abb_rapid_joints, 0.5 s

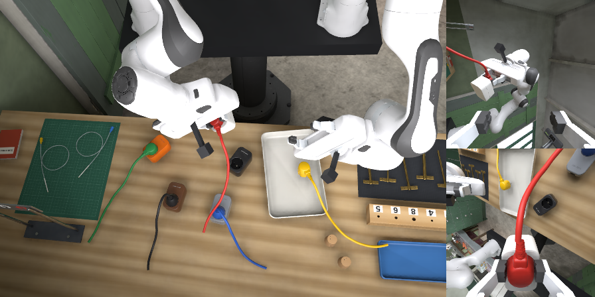R joints -3 21 26 96 26 65 -3, 647 -58 269, -17 51 -84, 18 -83 -53, 33. L joints -5 38 5 103 107 111 -47, 683 156 274, 0 -87 50, 0 50 87, 76. Camera 1069 50 1083, -39 -10 -92, -4 100 -9
T_ROB_R: MoveAbsJ [-3.4,21.3,26.5,96.3,25.5,65.0,-2.8], vmax, fine, tool0;
T_ROB_R: g_MoveTo 33.1;
T_ROB_L: MoveAbsJ [-5.1,37.8,5.1,103.4,106.9,111.3,-47.5], vmax, fine, tool0;
T_ROB_L: g_MoveTo 75.9;

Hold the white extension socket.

T_ROB_R: MoveAbsJ [-1.9,38.9,33.6,73.1,36.1,72.0,2.3], vmax, fine, tool0;
T_ROB_R: g_MoveTo 0.0;
T_ROB_L: MoveAbsJ [-5.1,37.8,5.1,103.3,106.9,111.3,-47.5], vmax, fine, tool0;
